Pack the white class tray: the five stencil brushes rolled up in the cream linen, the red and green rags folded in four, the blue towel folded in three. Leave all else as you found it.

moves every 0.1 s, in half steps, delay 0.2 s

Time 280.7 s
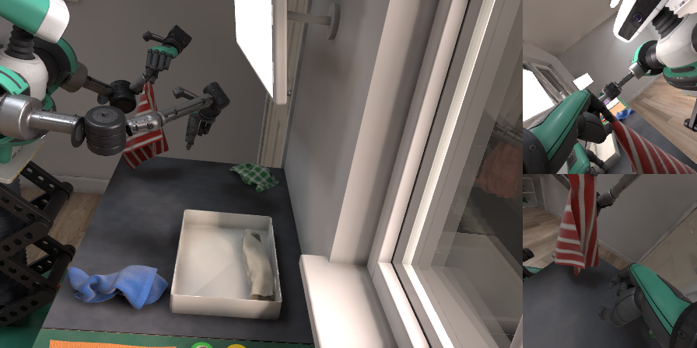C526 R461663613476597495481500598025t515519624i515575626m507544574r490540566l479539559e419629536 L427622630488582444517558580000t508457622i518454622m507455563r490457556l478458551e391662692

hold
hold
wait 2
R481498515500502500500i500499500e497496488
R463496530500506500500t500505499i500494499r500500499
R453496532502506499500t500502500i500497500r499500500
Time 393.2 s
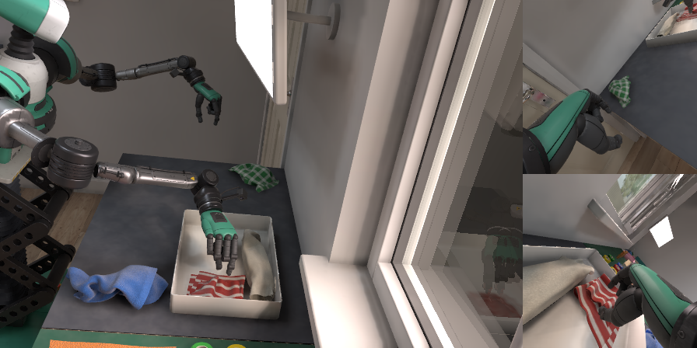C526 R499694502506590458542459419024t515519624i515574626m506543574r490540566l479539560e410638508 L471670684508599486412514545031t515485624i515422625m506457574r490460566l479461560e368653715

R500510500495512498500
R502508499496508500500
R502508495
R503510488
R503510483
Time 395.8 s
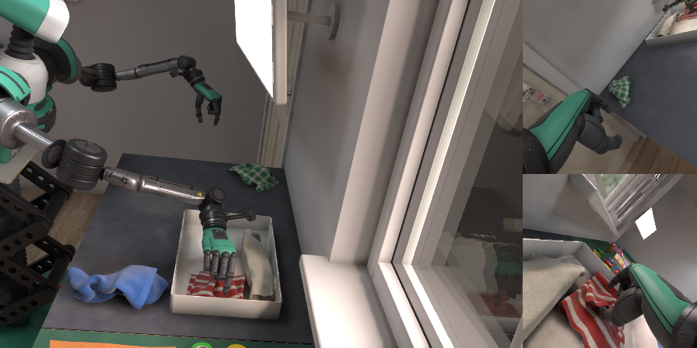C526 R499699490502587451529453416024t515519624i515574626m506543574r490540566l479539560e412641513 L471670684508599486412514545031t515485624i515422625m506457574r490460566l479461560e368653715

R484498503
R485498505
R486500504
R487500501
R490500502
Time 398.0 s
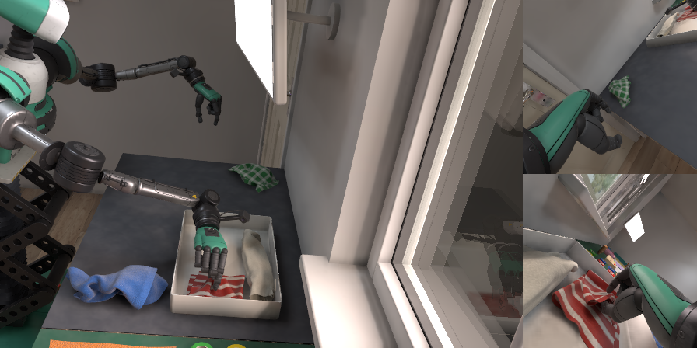C526 R494698491503582443524444421008t515530624i516563625m506543573r490540565l479539559e411642512 L471670684508599486412514545031t515485624i515422625m506457574r490460566l479461560e368653715

R500500504t500505499i500495499m500500499r500500499l500500499
R500500504t500504500i500496500m500500501r499500500l501500500
R500500504t499504501m500500501l500500501
Ri500498501r500500501l500500501
R499500503t500504500i500497500
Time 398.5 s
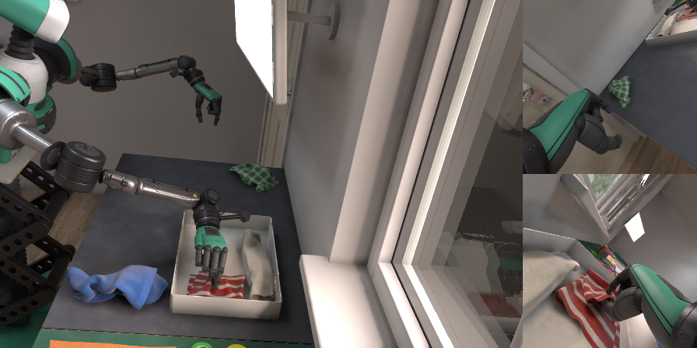C526 R494699492503582443524444421003t515533624i516560625m507543573r490540565l479539559e411643512 L471670684508599486412514545031t515485624i515422625m506457574r490460566l479461560e368653715

R499500503t501505498i501495499m500500499l500500499
R500500504t500503500i500498500m499500500
R499498503t500504500i500496500
R499498503l501500500
Rt500505500i501495500
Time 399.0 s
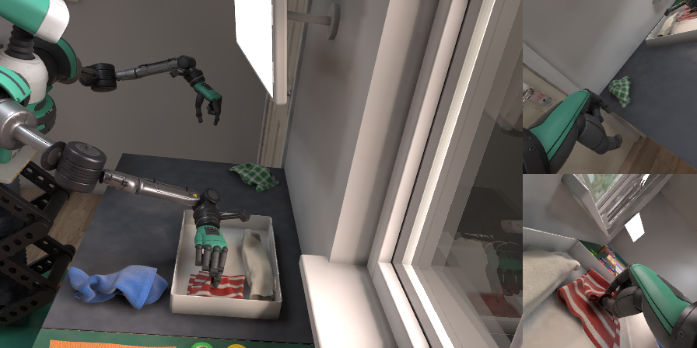C526 R494699493503582443524444421000t515538624i516556625m506543574r490540566l478539559e412643513 L471670684508599486412514545031t515485624i515422625m506457574r490460566l479461560e368653715

Rt500506500i501494499m501500500
Rt500507499i501493498
Ri501495499
Rt501511496i502488496m500500499r500500499l500500499
Rt501517493i503481493m500500497r500500497l500500497
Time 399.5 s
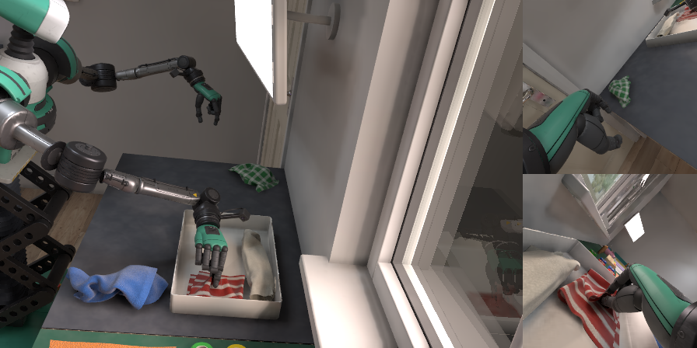C526 R494699493503582443524444421000t515539626i516555627m506543574r490540566l479539559e412643513 L471670684508599486412514545031t515485624i515422625m506457574r490460566l479461560e368653715

Rt502521491i504478491
Rm500500497r500500497l501500497
Rm500500497r500500497
Rm500500497r500500497l501501498
Rm500500497r500500497l500500498
Rm500500497r500500497l500500498
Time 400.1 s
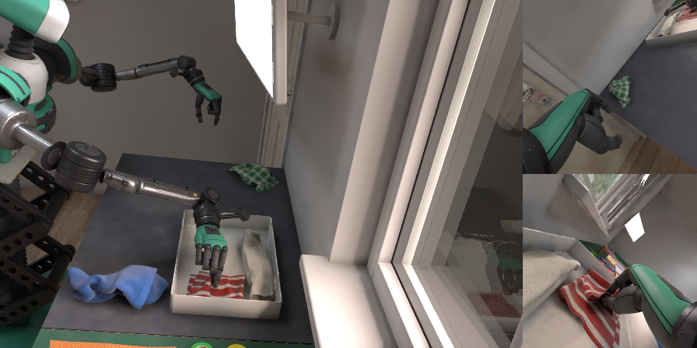C526 R494699493503582443524444421000t515539625i516554626m507544570r490540562l479539555e412643513 L471670684508599486412514545031t515485624i515422625m506457574r490460566l479461560e368653715

Rm500500497l500500498
Rm500500497r500501498l500501498
hold
Rm500501498l500501499
Rr499501499l500501499
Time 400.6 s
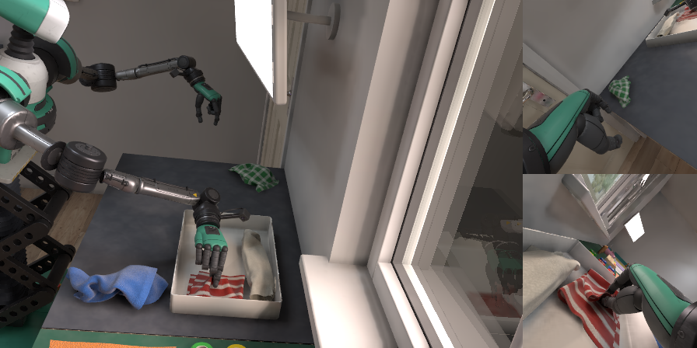C526 R494699493503582443524444421000t515539625i516554626m507544565r490540558l479540552e412643513 L471670684508599486412514545031t515485624i515422625m506457574r490460566l479461560e368653715

Rm500501499
Rr500501499
Rr500502499
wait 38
R500498500
R500490500503502501500
R501480502507504501500
R503474501510504502500
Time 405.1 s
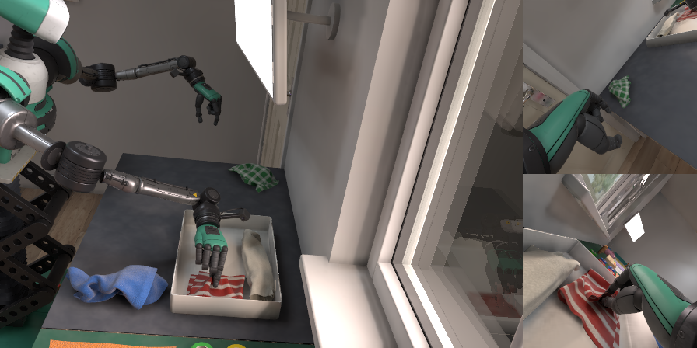C526 R494698493502582443524444420000t515539625i516554626m507545563r490543556l478541551e412643513 L471670684508599486412514545031t515485624i515422625m506457574r490460566l479461560e368653715

R504472498510504502500e503478497
R503470497511504504500
R502466495511504504500
R500466491512504503500
R502466490514504502500
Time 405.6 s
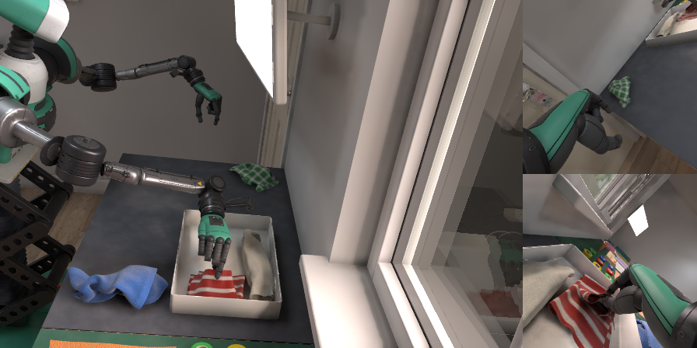C526 R495692493498587451522452415000t515539625i516554626m507545563r490543556l478541551e412638512 L471670684508599486412514545031t515485624i515422625m506457574r490460566l479461560e368653715

R501472488512504503500
R502476490510502502500
R500486496
R500494500
R500498500
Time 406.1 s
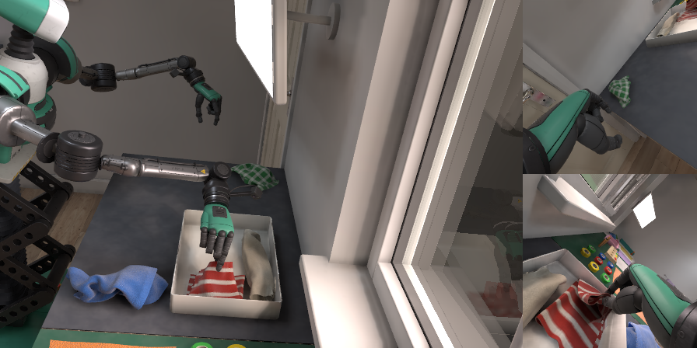C526 R495684491495592461521462410000t515539625i516554626m507545563r490543556l478541551e411634509 L471670684508599486412514545031t515485624i515422625m506457574r490460566l479461560e368653715

hold
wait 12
R491504504498498505500
R482508508496498511500
R478510510493496514500
R477512513493496514500
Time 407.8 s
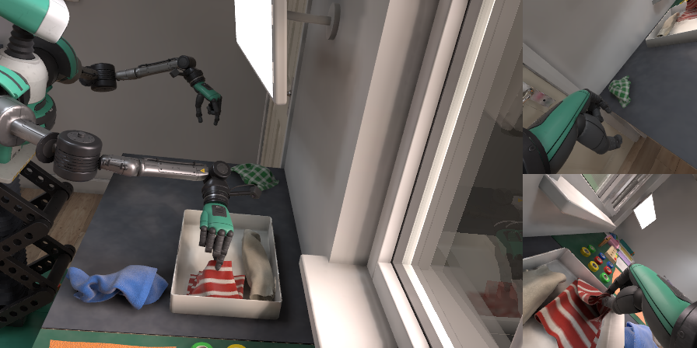C526 R494685492493591460523462410000t515539625i516554626m507545563r490543556l478541551e411634509 L471670684508599486412514545031t515485624i515422625m506457574r490460566l479461560e368653715

R479514512492496512500
R485516511493498510500
R496516511
R502516510498500501500
R503516507497500499500
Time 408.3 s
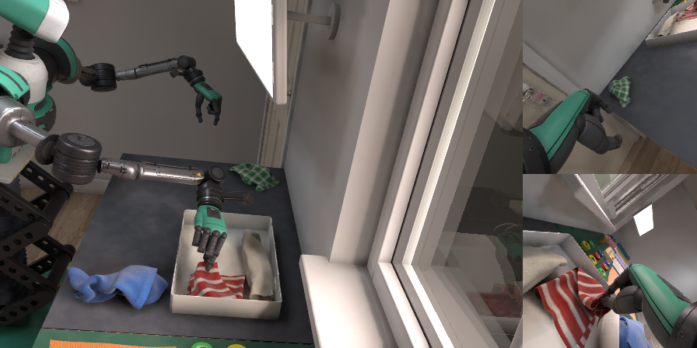C526 R489688495485587454529459413000t515539625i516554626m507545563r490543556l478541551e411636508 L471670684508599486412514545031t515485624i515422625m506457574r490460566l479461560e368653715

R506516508
R510514508498500496500
R515510509
R517508508499498494500
R519508509498498492500
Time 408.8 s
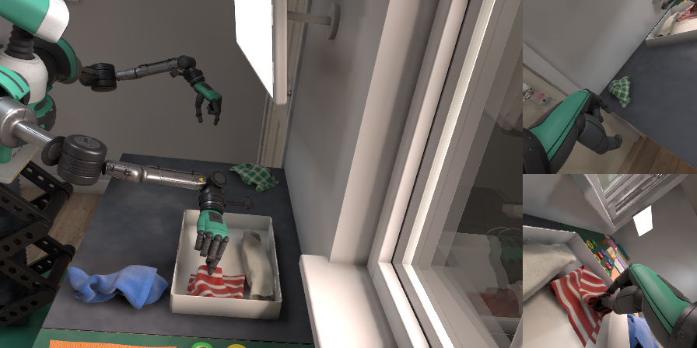C526 R491693497486587452528457414000t515539625i516554626m507545563r490543556l478541551e412638513 L471670684508599486412514545031t515485624i515422625m506457574r490460566l479461560e368653715

R519508509500500491500
R519508509499500489500
R519510509497498488500
R518514511497498488500
R518514511497500488500
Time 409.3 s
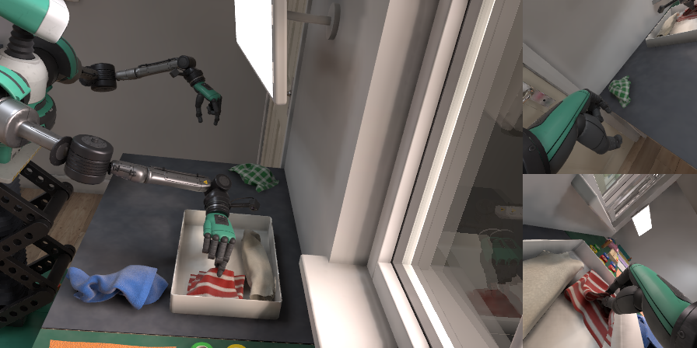C526 R497695499493587451526454415000t515539625i516554626m507545563r490543556l478541551e414641519 L471670684508599486412514545031t515485624i515422625m506457574r490460566l479461560e368653715

R516512510495500489500
R510506507
hold
hold
hold
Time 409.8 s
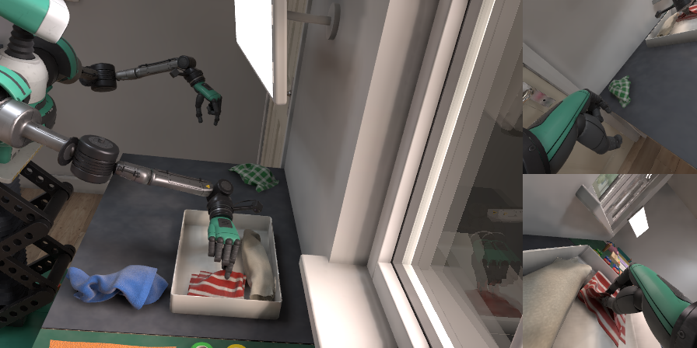C526 R501698502500586449522450416000t515539625i516554626m507545563r490543556l478541551e416644526 L471670684508599486412514545031t515485624i515422625m506457574r490460566l479461560e368653715

hold
R500502504503498501500
R499504507505496502500
R498506510505494502500
R499506512505494502500
R499504512506494504500e500490487
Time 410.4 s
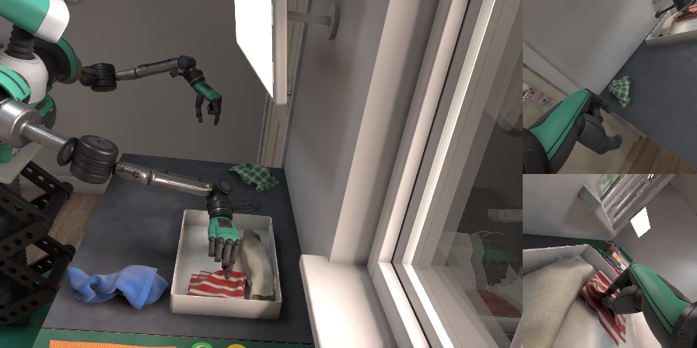C526 R501698502501587450524452416000t515539625i516554626m507545563r490543556l478541551e415643525 L471670684508599486412514545031t515485624i515422625m506457574r490460566l479461560e368653715

R497504508506494504500e500490487
R498502505
hold
hold
hold
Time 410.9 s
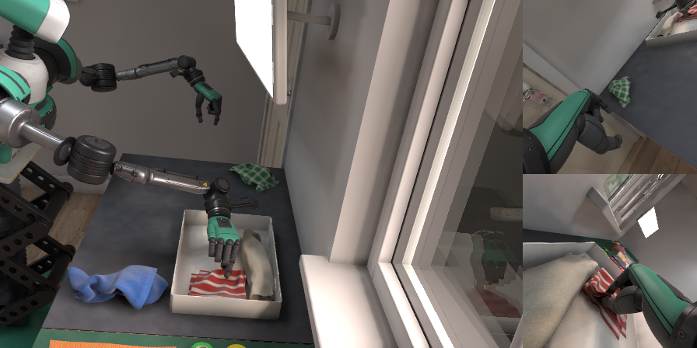C526 R501700505501589454529456415000t515539625i516554626m507545563r490543556l478541551e415642522 L471670684509599486412514545031t515485624i515422625m506457574r490460566l479461560e368653715

R501498497500498500500t502521492
R500498496503496501500t502516494i503484494m500499502r500499502l500499501
R499498494503494503500t501505498i501496498m500500506r500499503l501499503
R500500496503492503500t500501499i500500499m500499510r500498508l501498507
R502500495502492504500t500495499i499506499m500499508r500499505l500499505
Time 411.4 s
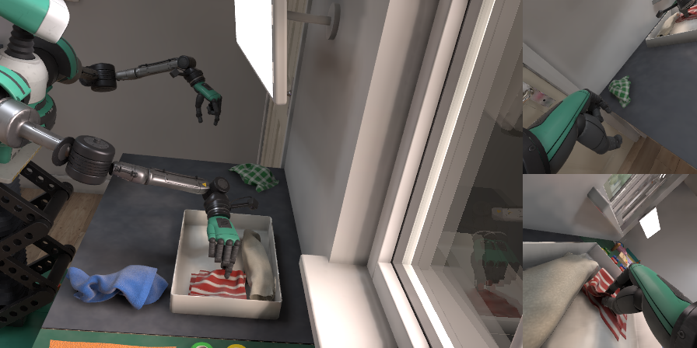C526 R500700504501589455531457415000t515539625i517554626m507544564r490542557l478541551e415642521 L471670684508599486412514545031t515485624i515422625m506457574r490460566l479461560e368653715

R501498493502492504500t499498499i499502499m500500505
R502498495503490503500t500494500i499507500r500500502l500500502
R502498495503490503500t500497500i500504500
R501498493502488505500t500496500i499504500r500500502
R501498493503484507500t500497500i500502500r500500502l501500501
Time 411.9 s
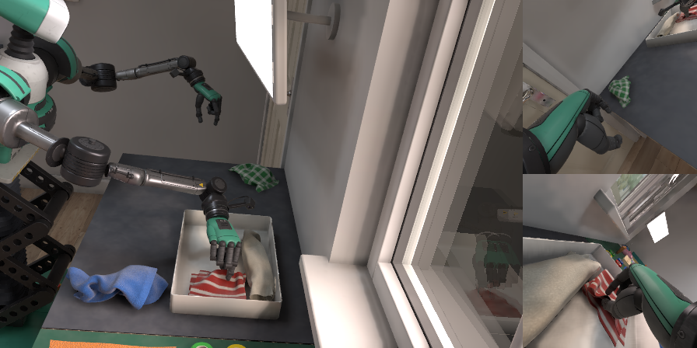C526 R501700503502591458540460417003t515534624i516560625m507544574r490541564l478539558e413641516 L471670684508599486412514545031t515485624i515422625m506457574r490460566l479461560e368653715

R501500493506482508500i499502500
R503500492507480510500t500497500i500503500l500500501
R503500492505478511500t500498500
R504500494505478511500t500498500i500502500
R502500495506482513500
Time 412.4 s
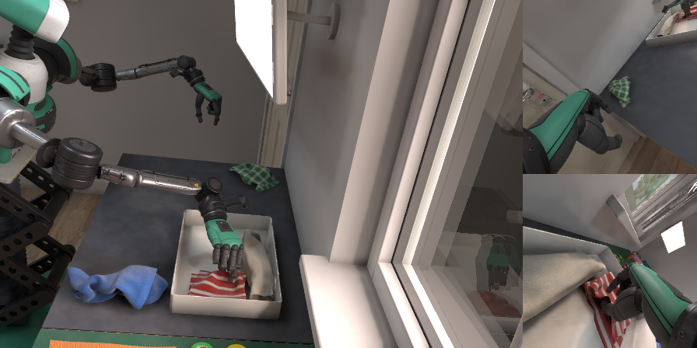C526 R502700501501592462555468423009t515530624i515563625m507544574r490541566l479539559e411639509 L471670684508599486412514545031t515485624i515422625m506457574r490460566l479461560e368653715

R502500495508484514500
R502500495509484516500
R502502495510486517500t500499500i499501500
R500502496513488518500
R501504497515490519500i500501500
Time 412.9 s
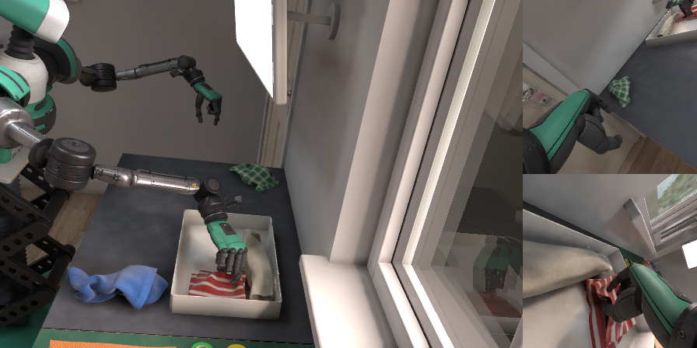C526 R502701500494595468571482432011t515528624i515565625m507544574r490541566l478539560e409637505 L471670684508599486412514545031t515485624i515422625m506457574r490460566l479461560e368653715

R502504495514492522500
R503504497513490523500i500501500
R501504497511492519500
R499504498509494516500
R499502498506496508500
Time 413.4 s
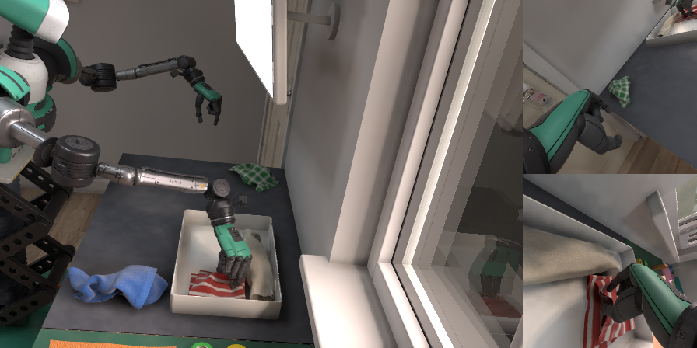C526 R502702500477595479578505438012t515528624i515566625m507544574r490541566l478539560e410637508 L471670684508599486412514545031t515485624i515422625m506457574r490460566l479461560e368653715

hold
hold
hold
R499502498502496504500i500501501
R499504498503490507500
R499504498502488508500
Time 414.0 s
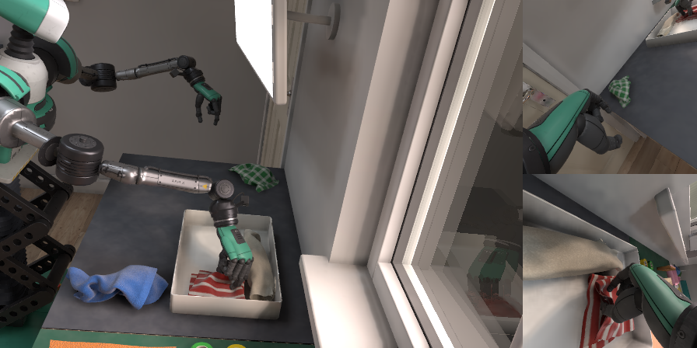C526 R502702500473595482579511440012t515528624i515566625m507544574r490541566l478539560e412637511 L471670684508599486412514545031t515485624i515422625m506457574r490460566l479461560e368653715

R499506498501486506500t500498500i500502500
R497508499498484505500i500503500
R496508500495484504500t500498500i500504500
R496506500495482502500t500498500i500505501
R496506500492480502500t500497500i500506501e489494476
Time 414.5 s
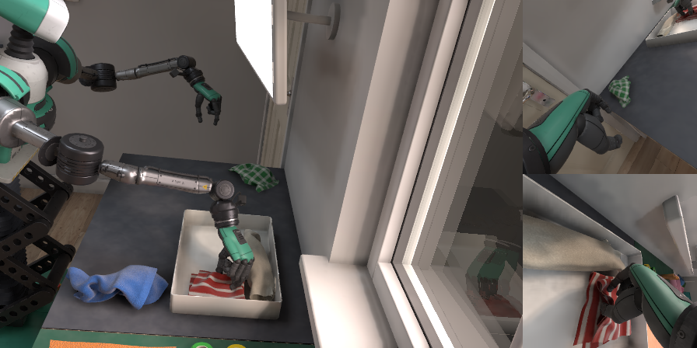C526 R502702499470593479585516450014t515526624i515566625m507544574r490541566l478539560e412637511 L471670684509599486412514545031t515485624i515422625m506457574r490460566l479461560e368653715

R494506501490478502500i500507501
R494506501490478502500i500508501
R493506499489480501500t500498500i500509500
R493506499491484500500
R494506501492488502500t501497500i501508500
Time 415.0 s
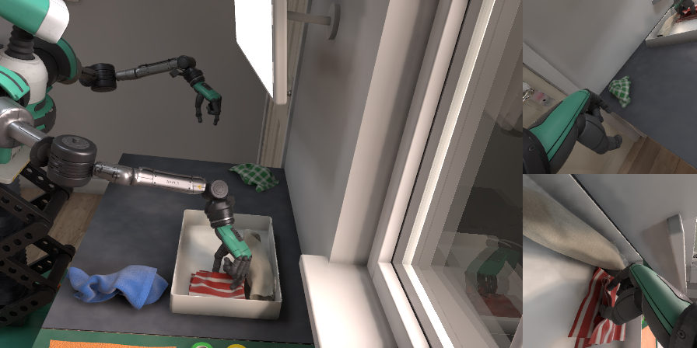C526 R501702499474591466593513465018t515523624i515569625m507544574r490541566l478539560e409636505 L471670684509599486412514545031t515485624i515422625m506457574r490460566l479461560e368653715

R494504501492492502500t501496500i501508500
R494504501494494501500i501508501
R494504501496498500500t500496500i501508501
R494504501496500500500
R496506500496500500500t500496500i501506500
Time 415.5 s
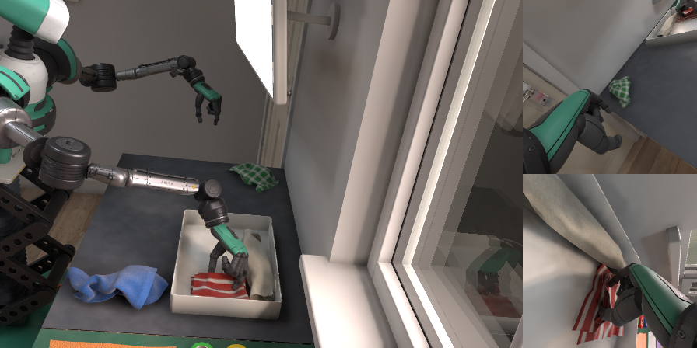C526 R499702499479587457596511474027t515519624i515578625m507544574r490541566l478539560e407636501 L471670684509599486412514545031t515485624i515422625m506457574r490460566l479461560e368653715

R494506501496498500500
R494504501496498500500t500496500i501506500
R494504501496500502500i501504500
R495504502496500502500t500496500i501505500
hold
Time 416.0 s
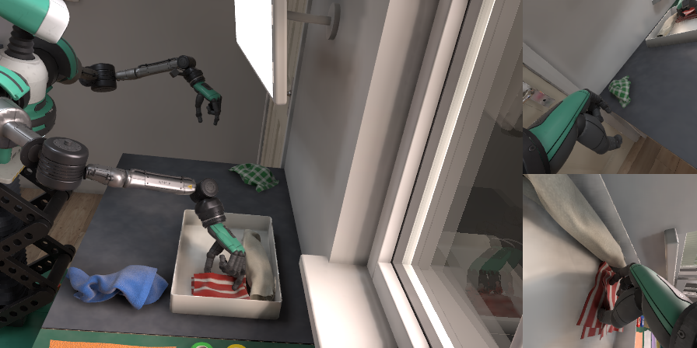C526 R498702499480586452596508475035t515514624i515584625m507544574r490541566l478539560e406636500 L471670684509599486412514545031t515485624i515422625m506457574r490460566l479461560e368653715

R496504502498500501500i501502500
Ri501500500
Rt500502500
Rt500507500i500493500m500499499r500500499l500500499
Rt500512499i500488500m500500497r500500497l501500497
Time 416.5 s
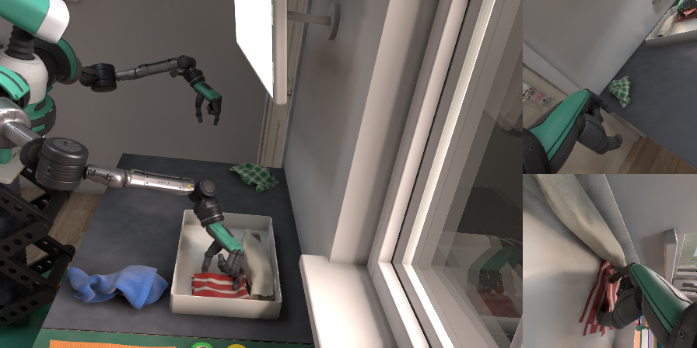C526 R497703499480585450596508475040t515511624i515588625m507544574r490541566l478539560e406636500 L471670684508599486412514545031t515485624i515422625m506457574r490460566l479461560e368653715

Rt501513499i501485500m500500497
Rt500508499i501490500m500500497r500500497l501501497
Rt500505500m500500497r500500497
Rm500500497r500500497l500500498
Rm500500497r500500497l500500498
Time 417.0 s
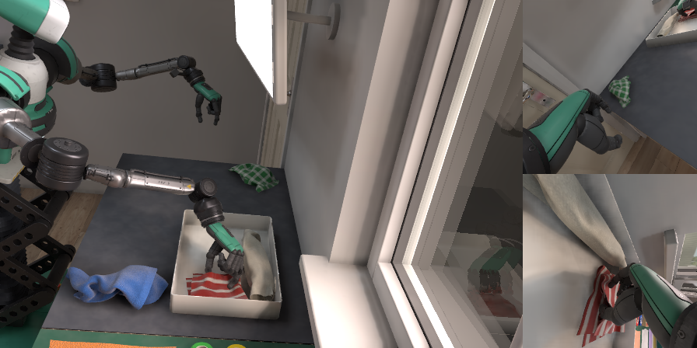C526 R497703500480585450596508475020t516524623i515575625m507544571r490541563l479539557e406636500 L471670684508599486412514545031t515485624i515422625m506457574r490460566l479461560e368653715

Rr500501499
Ri500498500m500500501l500500501
Rt500499500i500499500r500500501
R497502499500500500500t499495501i500502500m500500503r500500502
R496502500i500501500m500500504r500499504l500500503
R496502500t500489500i500506500m500500505r500499505l500499504
R496502500500498500500t500495500i500501500r500499503
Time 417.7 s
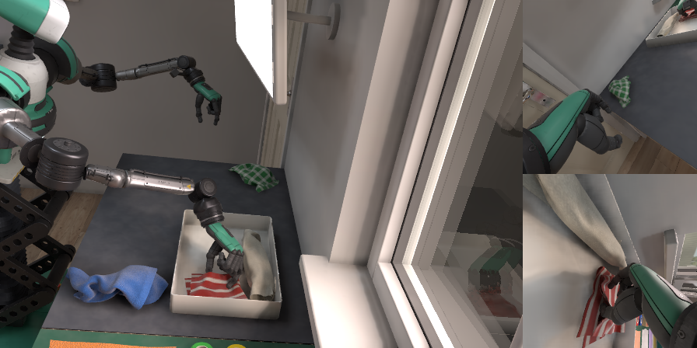C526 R497703500480585450597508475020t515524624i515574625m507544570r490541561l479540555e406636500 L471670684508599486412514545031t515485624i515422625m506457574r490460566l479461560e368653715

R496502500499498498500t500492500i500506500r500500502
R496502500t500498500i501504500
R494500501t500493500i501509500
R494500501500498500500t500498500i501505501
R496500500t500494500i501510500
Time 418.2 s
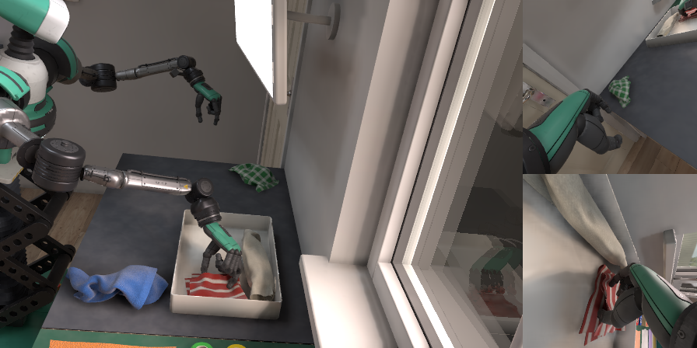C526 R495703500482585450597507476034t515514624i515581625m507544574r491540566l478539559e405636498 L471670684508599486412514545031t515485624i515422625m506457574r490460566l479461560e368653715

R496502500t500498500i501505500
Rt500493500i501510500
R496502502t500497500i501506500
R496500502500502500500t500492500i502510499
R496500500t500495500
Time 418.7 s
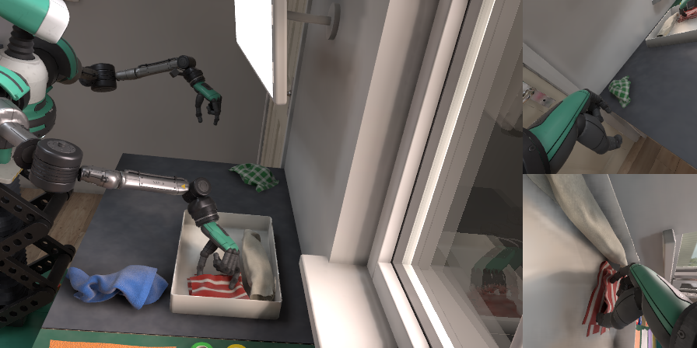C526 R494703500482585450597506477046t515507624i515591625m507544574r491540566l478539559e404635497 L471670684509599486412514545031t515485624i515422625m506457574r490460566l479461560e368653715

R496500500t500491500i501511499
R495500502500502500500t500496500i501505500
Rt500493500i501507499
R496502502500502500500i501503499
R496500502t500495499i500504498
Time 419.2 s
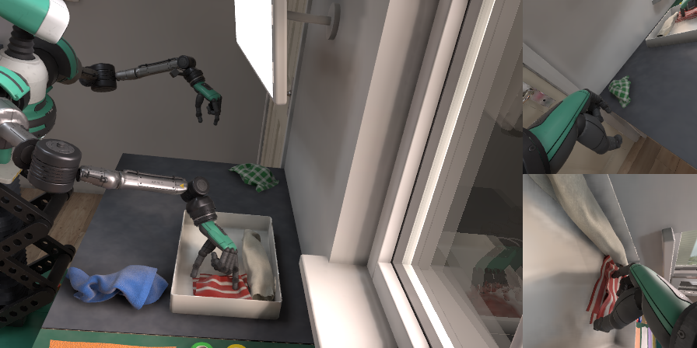C526 R493703500482585450597506475063t515496625i516604624m507544574r491540566l478539559e403635496 L471670684508599486412514545031t515485624i515422625m506457574r490460566l479461560e368653715

R496500502i500501499
hold
Ri500497501
Ri500495502
Ri500492503
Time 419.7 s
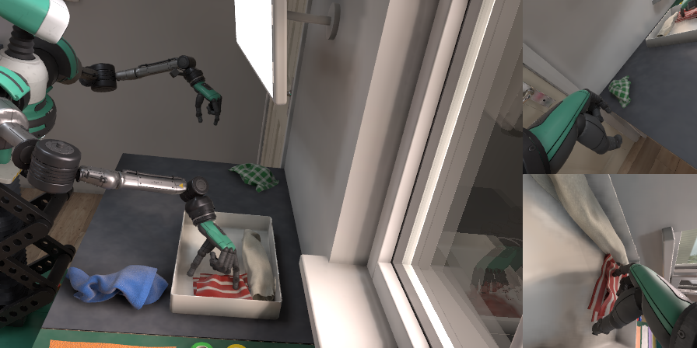C526 R492703501482585450597506474069t515491624i516607622m507544574r491540566l478539559e403636496 L471670684508599486412514545031t515485624i515422625m506457574r490460566l479461560e368653715

Ri500491503
Ri500491502
Ri500492502
hold
Ri501495501
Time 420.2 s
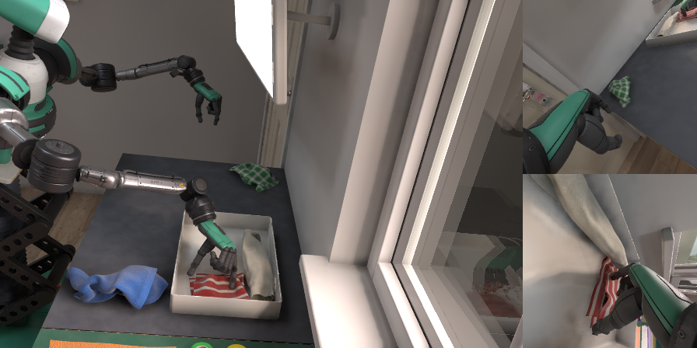C526 R493703501482585450597505475064t515491624i515597626m507544574r491540566l478539559e403635496 L471670684508599486412514545031t515485624i515422625m506457574r490460566l479461560e368653715

hold
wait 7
Ri502499501
hold
hold
hold
